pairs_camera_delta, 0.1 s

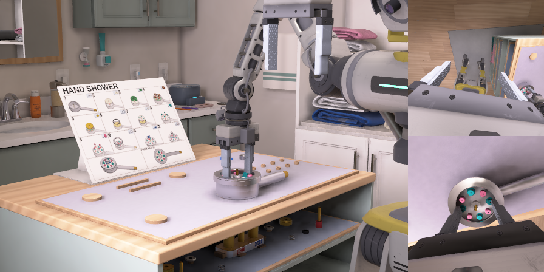R 86 88 1603, 0 98 18, 74 -12 67, 68. L 144 -113 994, 0 98 18, -54 -15 83, 110. Base. Camera 442, 0 -98 -18

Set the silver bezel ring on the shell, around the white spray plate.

R: position x=+0 y=+0 z=+0 grip=-10
